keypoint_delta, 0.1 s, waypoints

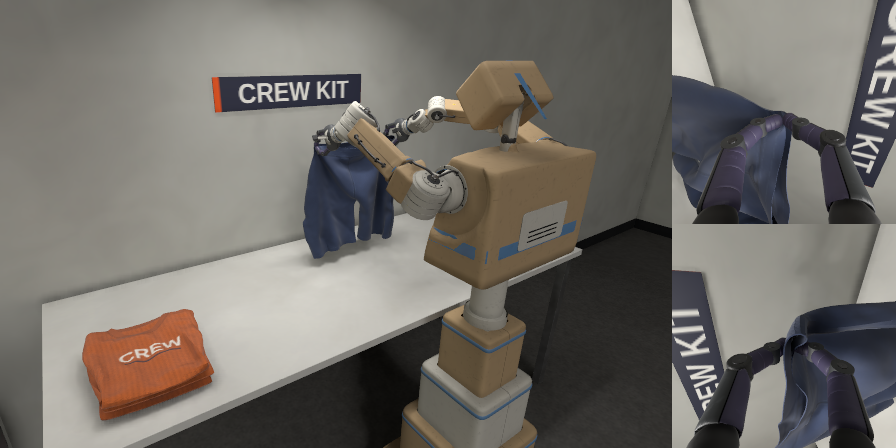R 206 323 1773, -50 40 77, 22 91 -34, 0, tips 0 0 144, 0 16 144. L -70 322 1591, -50 41 76, -22 -91 34, 0, tips 0 6 146, 0 -9 145. Base. Camera 1633, 0 37 93, 100 -1 0

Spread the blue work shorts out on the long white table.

R500499500500501500500501500t500524484i500465480 L499499499501501500502501500t500472482i500537476 B500500500
